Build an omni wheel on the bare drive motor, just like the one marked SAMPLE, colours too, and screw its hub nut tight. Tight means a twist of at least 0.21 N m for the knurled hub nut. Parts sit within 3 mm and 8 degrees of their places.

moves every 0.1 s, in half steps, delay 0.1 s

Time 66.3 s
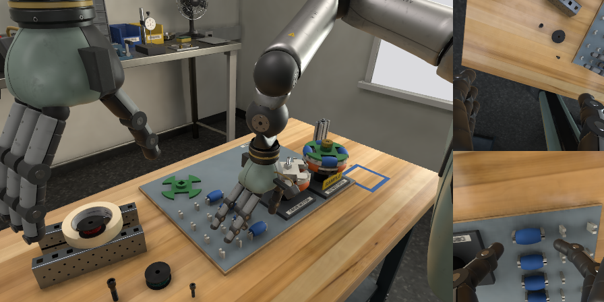C529 R519614378500600500422500438064t500458645i523602629m500540647r477602630e558506430 L467546315500600500557500582126t500576645i523426647m500426647r477426647e500463246

R503498500
R503500500t500502500m500498500
R503512500498494501500t500505500m500495500
R501522502497490503500
R500524503t500505500m500495500e498512504
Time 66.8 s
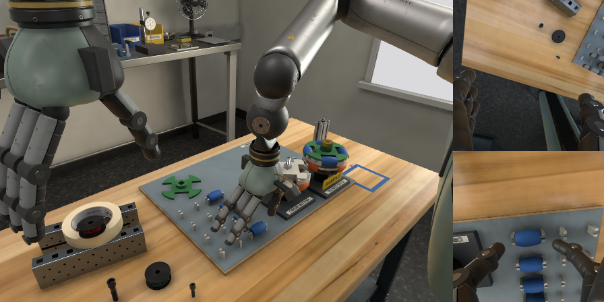C529 R519616378499600499424499435059t500461645i523602629m500538647r477602629e558507431 L467546315500600500557500582126t500576645i523426647m500426647r477426647e500463246

R501518502t500505500m500495500
R503510500t500505500m500495500
Rt500505500m500495500
Rt500505500m500495500
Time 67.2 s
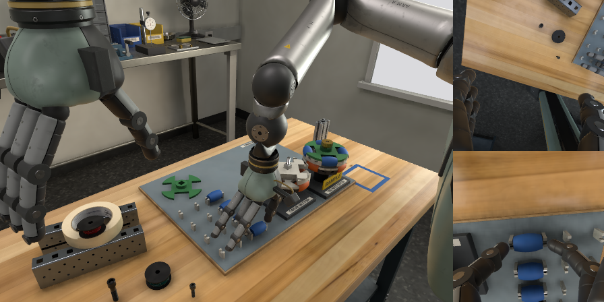C529 R519619378499600498425498434049t500466645i523602629m500532647r477602629e558509431 L467546315500600500557500582126t500576645i523426647m500426647r477426647e500463246

Rt500505500m500495500
Rt500505500m500495500
R502498499t500501500m500495500
Rt500499500m500495500
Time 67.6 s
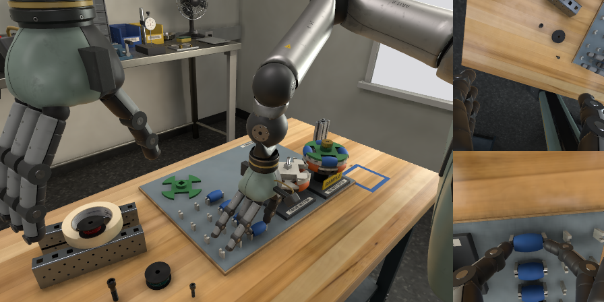C529 R519619378498600498425498434039t500470645i523602629m500527647r477602629e558509431 L467546315500600500557500582126t500576645i523426647m500426647r477426647e500463246

Rt500501500m500499500
Rt500512497i500499501m500485495r500497502
Rt500522493i500496504m500471488r500494505
Rt500527490i500493506m500461481r500494505
